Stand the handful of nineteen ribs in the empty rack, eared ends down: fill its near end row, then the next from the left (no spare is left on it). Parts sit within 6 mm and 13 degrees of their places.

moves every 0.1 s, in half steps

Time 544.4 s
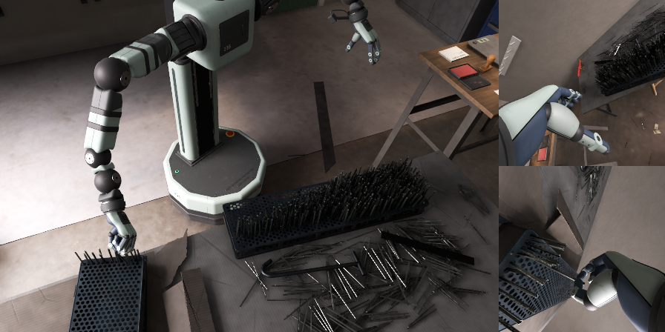C550 R417747380466565432589500455000t515532590i516545592m505537556r492535550e415662466 L600689538499600500426499568081t513510603i518411604m503411605r489410602e572627620

R501498506
R503498506498500502500
hold
R502496504500500502500
R502498504500500502500
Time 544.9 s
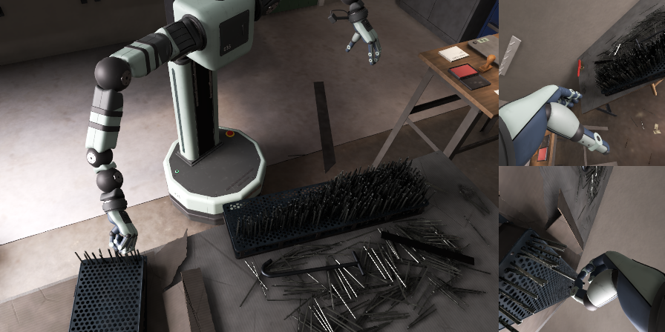C550 R418747381465564431589501455000t515532590i516545592m505537556r492535550e416661466 L600689538499600500426499568081t513510603i518411604m503411605r489410602e572627620

R502500504498500502500
R502502504
R502506504
R502510504
R500510504
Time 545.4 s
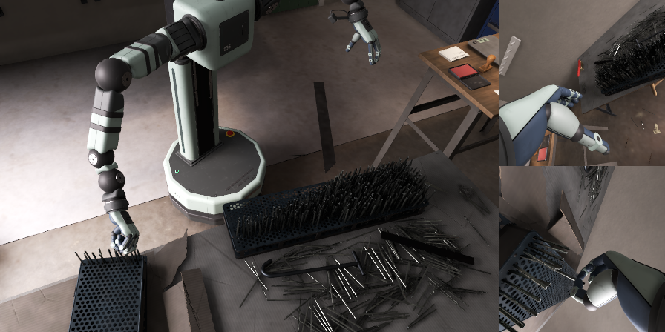C550 R418749381464563431589501455000t515532590i516545592m505537556r492535550e416662466 L600689538499600500426499568081t513510603i518411604m503411605r489410602e572627620

R500508504
R500506504
hold
hold
hold
R501502506496500502500
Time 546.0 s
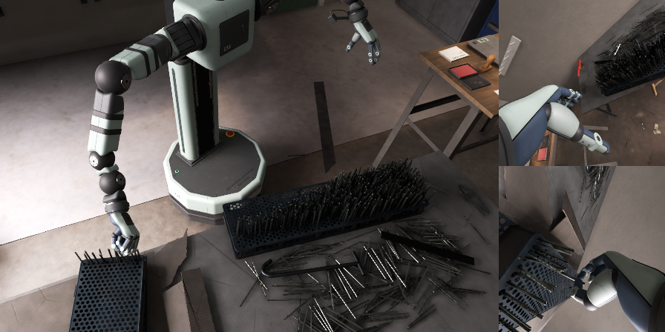C550 R418751381464563431589501455000t515532590i516545592m505537556r492535550e415664466 L600689538499600500426499568081t513510603i518411604m503411605r489410602e572627620

R501506510492500501500
R501508512492500501500
R501508510492500501500
R501510510490500503500
R501510510490500503500
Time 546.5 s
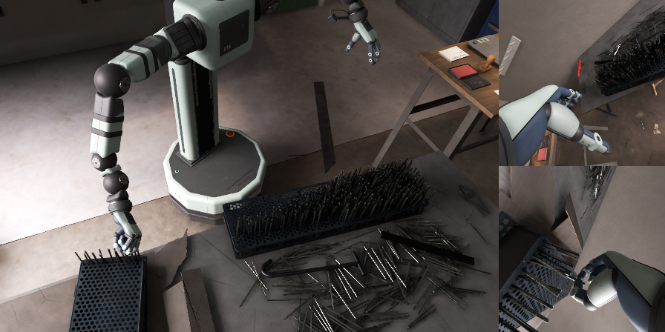C550 R419753383463557426589499455000t515532590i516545592m505537556r492535550e414667466 L600689538499600500426499568081t513510603i518411604m503411605r489410602e572627620

R501508510492500501500
R501504508492500499500t500502499
R499502506t500501500i500499500
R500500504t500499500i500501500
hold
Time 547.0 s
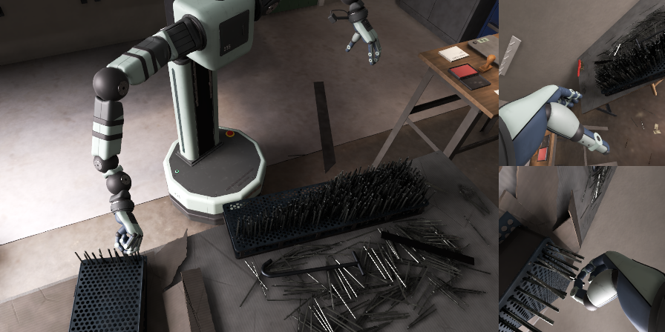C550 R419755384463553424589497455000t515532591i516545592m505537556r492535550e412670466 L600689538499600500426499568081t513510603i518411604m503411605r489410602e572627620

Rt500498500i500502500
Rt500496500i499505500m500500502r500499502
Rt500493500i499508499m500499504r500499504
Rr500499504
Rt500497500m500500504r500500503
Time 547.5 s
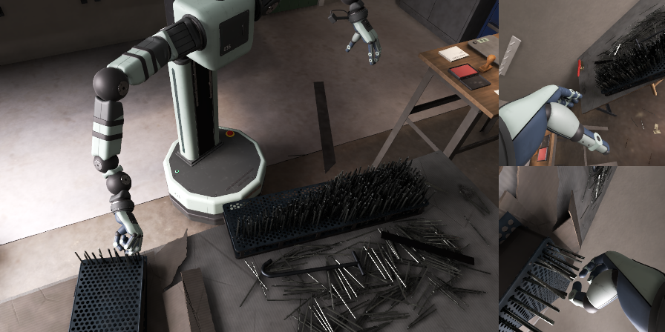C550 R419755384463553424589497455006t515526590i515552591m505537559r492534553e412670466 L600689538499600500426499568081t513510603i518411604m503411605r489410602e572627620

Ri500502500m500500502r500500502
Rm500500502
Rr500500501
Rm500500501
R500494502m500500501
R500490502
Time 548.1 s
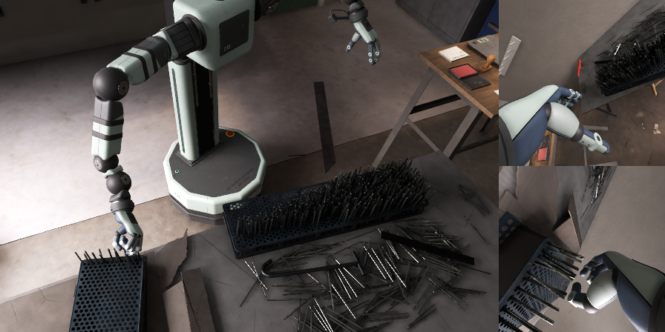C550 R419754384463553424589497455007t515525590i515554591m505536562r492534555e412670466 L600689538499600500426499568081t513510603i518411604m503411605r489410602e572627620

R500482504
R500480504
R500484502
R500492502
hold
hold
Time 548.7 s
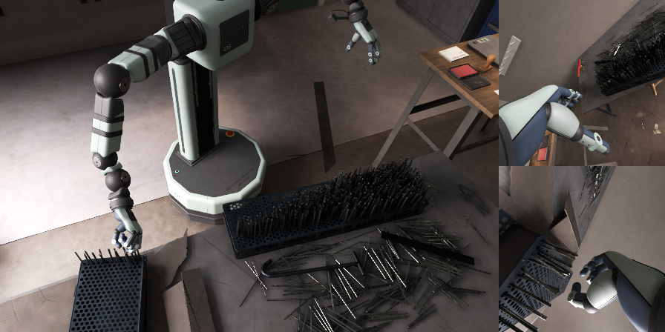C550 R419752384463553424589497455007t515525590i515554591m505536562r492534555e414666466 L600689538499600500426499568081t513510603i518411604m503411605r489410602e572627620

R503482508t499496500i499504500
R509464515t499492501i499507500
R528448527504502496500t499490501i499510500e524438504
R544448541509506491500t499490500i499511500
R565462551514512485500t499489501i499512502
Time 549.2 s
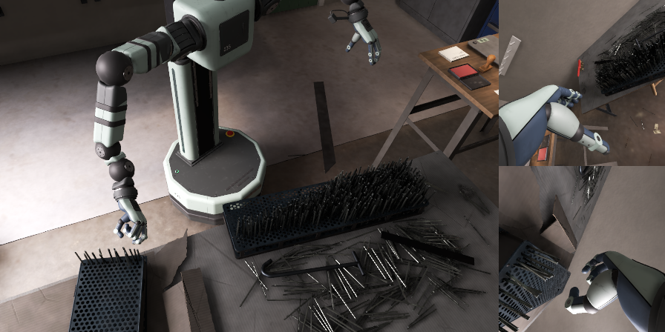C550 R424743389463556426588496453022t514516591i514563591m505536562r492534555e419655467 L600689538499600501426499568081t513510603i518411604m503411605r489410602e572627620

R581482556520516480500t499488506i499510506
R591494557522518476500i499509507e523454512
R593496557522518476500e517464512
R593496559522518476500t500497502e515470510
R591496557522518476500e518476506
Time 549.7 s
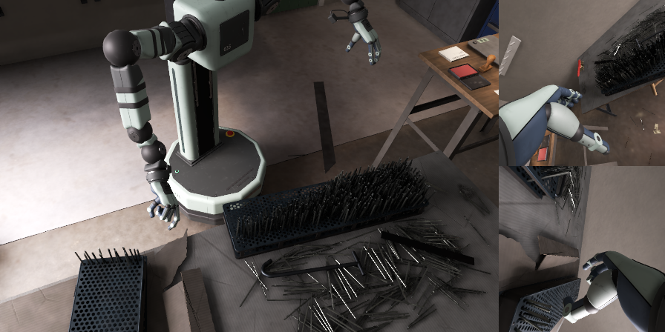C550 R447742404467576444578489439040t513504597i512576599m505536562r492534555e425643470 L600689538499600501426499568081t513510603i518411604m503411605r489410602e572627620

R591498557522518476500e520484502
R591498557522518476500e524490498
R589498557522518476500e530492497
R589498557522518476500e539498492
R589498557522516476500
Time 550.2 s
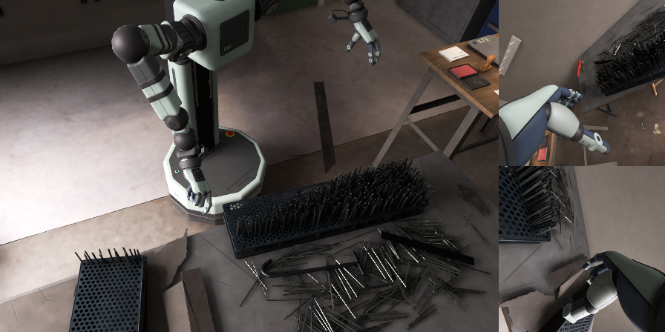C550 R472742419478591465564486425041t513503598i512576599m505536562r492534555e431640469 L600689538499600500426499568081t513510603i518411604m503411605r489410602e572627620

R589496555522518476500
R587498555524518476500
R589498557522518476500
R589500557522518476500
R587502555522518476500
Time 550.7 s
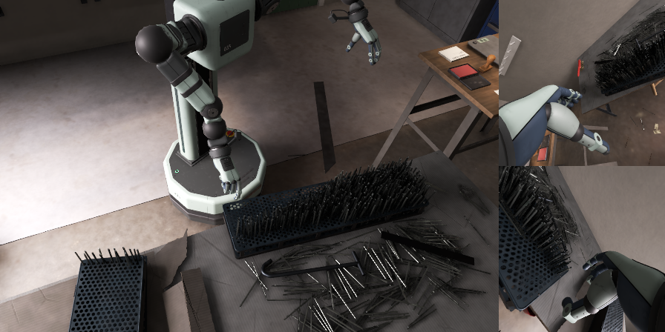C550 R496743434495599486549490413041t513503598i512576599m505536562r492534555e447639468 L600689538499600500426499568081t513510603i518411604m503411605r489410602e572627620

R585514553522518476500
R582530548522518476500e557532490
R572552541522518476500
R561568532520516478500
R544574522516512481500
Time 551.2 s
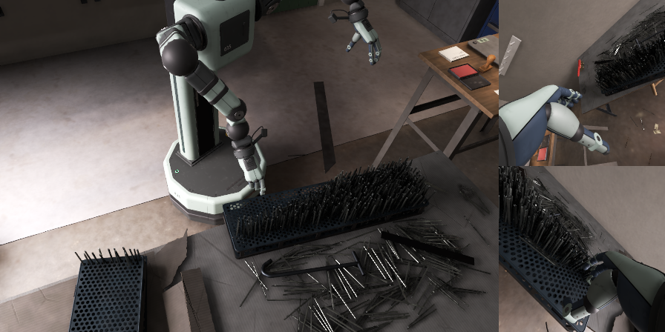C550 R517753446515599505533500406041t513503598i512576599m505536562r492534555e462648465 L600689538499600500426499568081t513510603i518411604m503411605r489410602e572627620

R529568513512510485500
R515548508507506491500
R508528505503502494500
R504514502502502496500
R502508502
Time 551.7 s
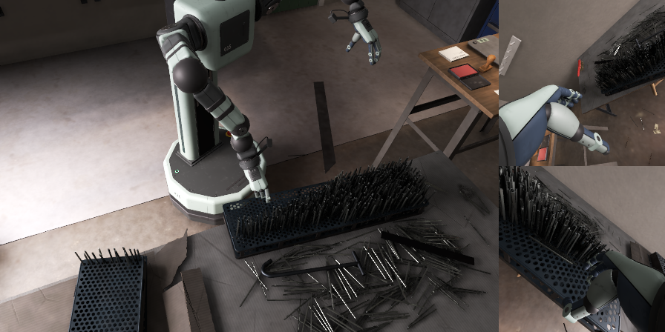C550 R522765448523597510529503404041t513503598i512576599m505536562r492534555e466658463 L600689538499600500426499568081t513510603i518411604m503411605r489410602e572627620

hold
hold
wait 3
R498500500
R500502500
R513510493500492500500
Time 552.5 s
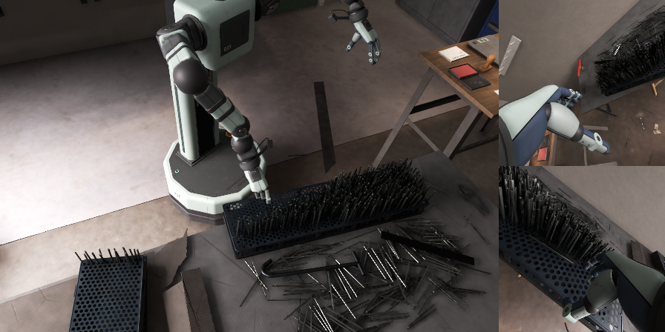C550 R523766448524597511529504404041t513503598i512576599m505536562r492534555e467659463 L600689538499600500426499568081t513510603i518411604m503411605r489410602e572627620

R527518487500486500500
R532524483500484500500
R530524485500484500500
R519520492500488500500
R508514497
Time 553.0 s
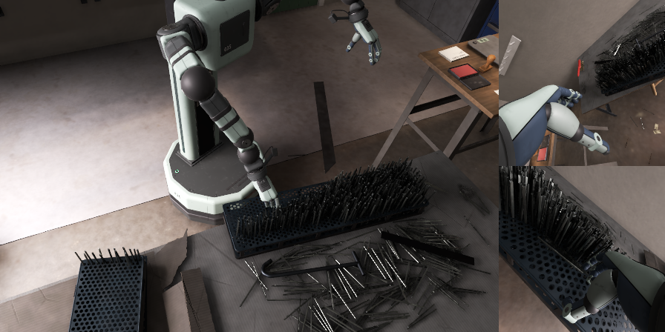C550 R530772444522597514540504409041t513503598i512576599m505536562r492534555e471664463 L600689538499600500426499568081t513510603i518411604m503411605r489410602e572627620

R502506500
hold
R500500502
hold
hold
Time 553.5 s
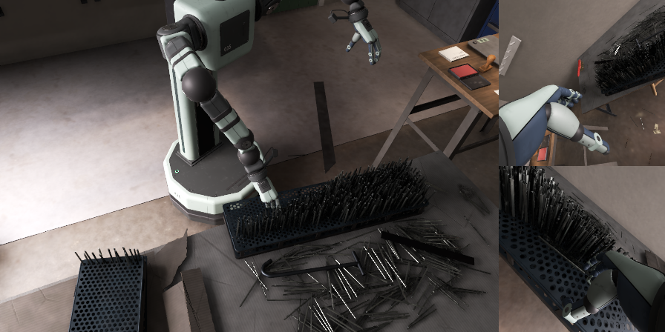C550 R530773444522597514540504409041t513503598i512576599m505536562r492534555e471665463 L600689538499600500426499568081t513510603i518411604m503411605r489410602e572627620

hold
hold
hold
R496500500
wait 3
R498504502
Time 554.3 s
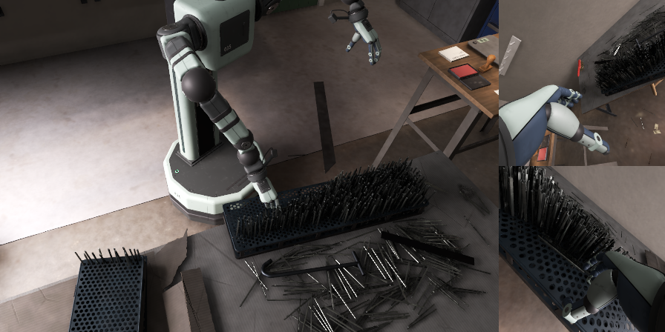C550 R530773444522597514540504409041t513503598i512576599m505536562r492534555e471665463 L600689538499600500426499568081t513510603i518411604m503411605r489410602e572627620

R498508502
R498508504500502500500
R497508506
R497508508502504500500
R497508508502504500500i500499500
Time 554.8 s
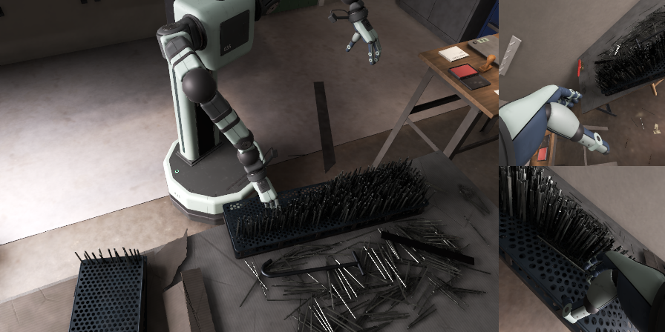C550 R530773444523596512538502408041t513503598i512577598m505536562r492534555e472666463 L600689538499600500426499568081t513510603i518411604m503411605r489410602e572627620

R497508508502504502500
R497508510502504502500
R497508514502506502500i500497501
R494508516502508502500
R494506516504510502500i500496501
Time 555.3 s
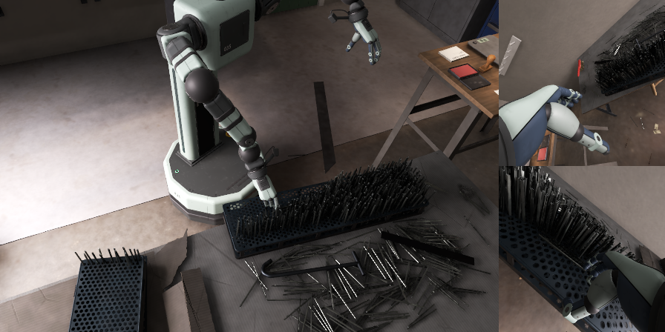C550 R530774446524597510533502406041t513503598i513576598m505536562r492534555e473667464 L600689538499600500426499568081t513510603i518411604m503411605r489410602e572627620

R497504514504510500500i500498501
R496506516502510500500
R498504516502510500500
R500504516502510502500
R498504518502510502500i501495500
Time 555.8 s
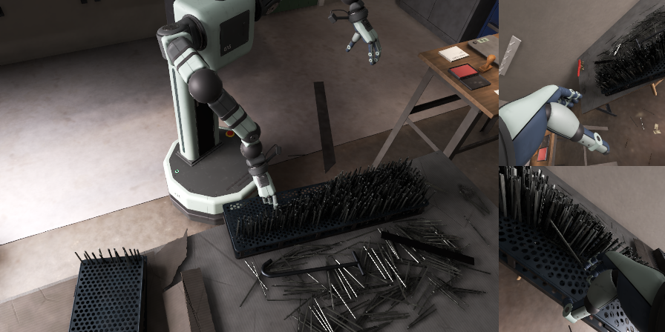C550 R530774448525597508523502403043t513503598i512580598m505536562r492534555e476667464 L600689538499600500426499568081t513510603i518411604m503411605r489410602e572627620

R498504520502510502500i501493500
R498504520504510500500
R496504520504510500500i500488501
R496504518502510502500t500502498i500491501
R499492506t500505495i500500501
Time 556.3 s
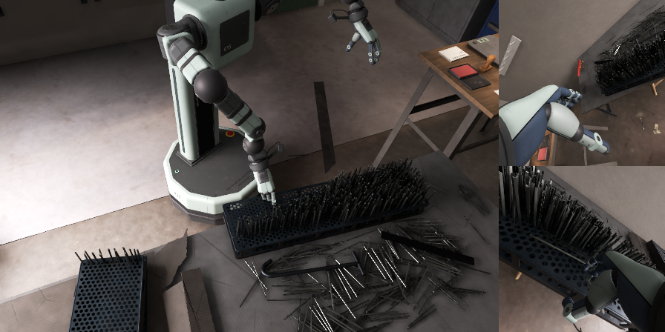C550 R530774452525597506514503401038t513504597i513572599m505536562r492534555e479668466 L600689538499600500426499568081t513510603i518411604m503411605r489410602e572627620

R496484500500502500500t500508493i500503500
R493484493500502496500t500510494
R489488489501502494500t501510497e477496490
R489494487501502492500t501510499e475504488
R489500487499504492500t501511500
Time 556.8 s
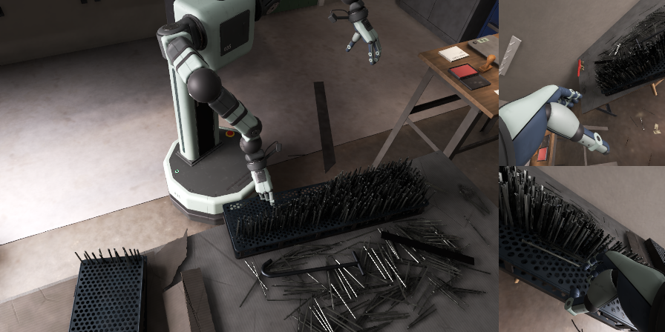C550 R528771450529595506513503401026t514517591i513575599m505536562r492534555e475667464 L600689538499600500426499568081t513510603i518411604m503411605r489410602e572627620

R489504487499504492500
R489504487499504492500
R489502487499504490500
R491502487499504490500
R491502487501504490500
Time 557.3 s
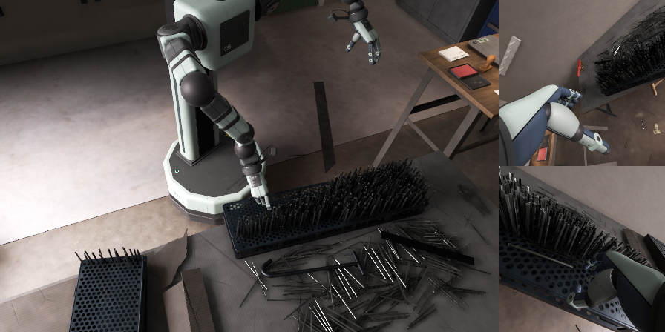C550 R526773446537593504509501400019t514524591i513575599m505536562r492534555e470668462 L600689538499600500426499568081t513510603i518411604m503411605r489410602e572627620

R491504487501504492500
R491504489499504492500t500502500
R493502491499504492500
R494500495
Rt500495499i500494500m500500499
